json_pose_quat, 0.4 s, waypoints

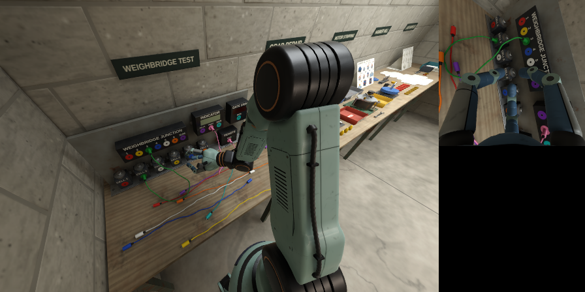R 477 51 1070, 72 59 -36, 69 -55 47, 29, tips 0 -22 147, 19 11 147, -19 11 146. Base. Camera 40 167 1567, 62 -38 -69, -52 -85 0
{"arm": {"position": [0.477, 0.051, 1.070], "rotation": [0.042, -0.679, -0.471, -0.562], "gripper": 0.029, "thumb": [0.000, -0.022, 0.147], "index": [0.019, 0.011, 0.147], "middle": [-0.019, 0.011, 0.146]}, "base": [0.000, 0.000, 0.000]}

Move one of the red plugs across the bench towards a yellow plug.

{"arm": {"position": [0.460, 0.162, 0.979], "rotation": [0.149, -0.584, -0.635, -0.484], "thumb": [0.000, -0.023, 0.147], "middle": [-0.019, 0.011, 0.147]}}
